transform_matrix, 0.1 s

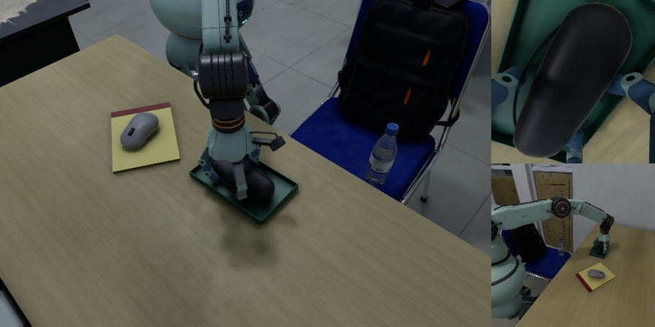R 507 -450 773, 2 0 -100, 1 -100 0, 77, tips 0 -57 146, 36 20 146, -35 22 146. Camera 936 -813 1409, -51 47 -73, 71 70 -4
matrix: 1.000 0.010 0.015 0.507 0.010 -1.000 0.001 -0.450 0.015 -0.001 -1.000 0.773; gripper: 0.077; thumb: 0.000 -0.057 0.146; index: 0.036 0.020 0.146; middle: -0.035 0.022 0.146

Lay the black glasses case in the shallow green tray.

matrix: 1.000 0.010 0.015 0.507 0.010 -1.000 0.002 -0.450 0.015 -0.002 -1.000 0.773; gripper: 0.081; thumb: 0.000 -0.060 0.146; index: 0.039 0.021 0.146; middle: -0.038 0.023 0.146
